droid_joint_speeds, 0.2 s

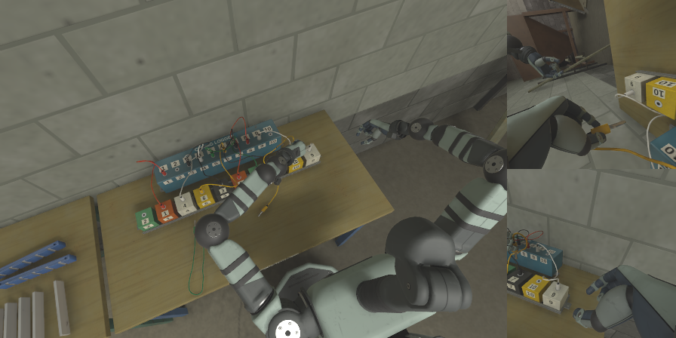R joints 165 26 -26 110 -30 -18 0, 506 -305 1068, 7 57 -82, 99 -13 -1, 16, tips 12 19 104, 13 59 105, 5 36 62, -8 34 56. L joints 110 23 75 95 25 6 -131, 592 -68 1044, 78 -14 -62, 17 98 0, 1, tips 13 -30 104, 15 -50 105, 6 -38 52, -8 -37 47. Torso joints 701. Base. Camera 119 223 1915, 45 -12 -89, -37 -93 -6

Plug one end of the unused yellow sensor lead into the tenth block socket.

[0.00, 0.00, 0.00, 0.01, 0.00, 0.01, -0.01, 0.81, 0.000, 0.000, 0.000, 0.000, 0.000, 0.000, 0.000, 0.000, 0.000, 0.000, 0.000, 0.000, -0.50, -0.41, -0.07, -0.71, -0.28, -0.04, -0.39, 1.00, 0.000, 0.000, 0.000, 0.000, 0.000, 0.000, 0.000, 0.000, 0.000, 0.000, 0.000, 0.000, 0.004, 0.000, 0.000, 0.00]
